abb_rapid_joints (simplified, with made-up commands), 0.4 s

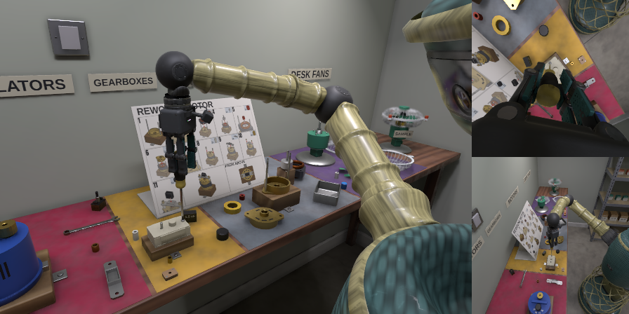R joints 129 54 77 110 -62 -102 -133, 622 -258 239, -2 -2 -100, -14 99 -1, 31. Torso joints 554. Camera 175 270 518, 45 -82 -35, -87 -49 2
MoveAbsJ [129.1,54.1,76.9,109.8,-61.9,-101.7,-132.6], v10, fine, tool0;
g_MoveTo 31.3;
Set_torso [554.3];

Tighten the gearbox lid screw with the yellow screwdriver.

MoveAbsJ [132.7,53.3,71.8,109.7,-59.9,-98.5,-93.4], v60, fine, tool0;
g_MoveTo 22.4;
